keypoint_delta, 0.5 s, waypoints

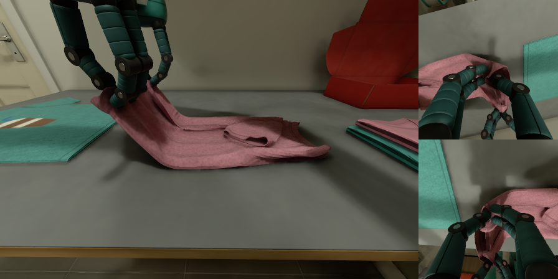R -129 42 325, -8 100 0, 100 8 4, 0, tips 0 -2 145, 12 11 146, -12 13 145. L -122 43 189, -8 99 10, -96 -11 27, 0, tips 0 4 145, 12 -9 146, -12 -9 147. Base. Head 0 31. Camera 161, 0 52 85, 100 0 0

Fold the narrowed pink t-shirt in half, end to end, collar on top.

R543465501494499501493500501t500525484i500479490m500482492 L543467499491498506491500504t500475484i500519491m500522489 B500500500 E499500
